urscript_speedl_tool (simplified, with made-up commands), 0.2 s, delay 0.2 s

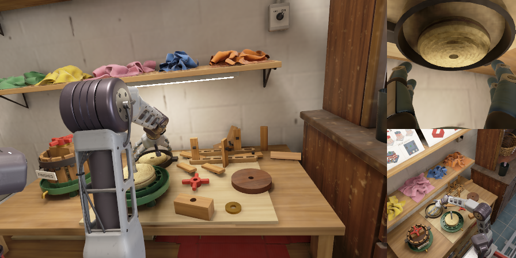R -232 386 951, -28 72 64, -92 0 -40, 126, tips 18 -79 143, 18 80 143, -18 80 144, -18 -80 143. Base. Camera 458, -3 31 95, 99 11 0

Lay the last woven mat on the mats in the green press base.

speedl(in_tool([0.049, 0.027, 0.079, 0.00, 0.02, 0.06]), a=5)
rq_move(0)
set_thumb([0.000, 0.000, 0.000])
set_index([0.000, 0.000, 0.000])
set_middle([0.000, 0.000, 0.000])
set_ring([0.000, 0.000, 0.000])
set_base([0.000, 0.000, 0.00])
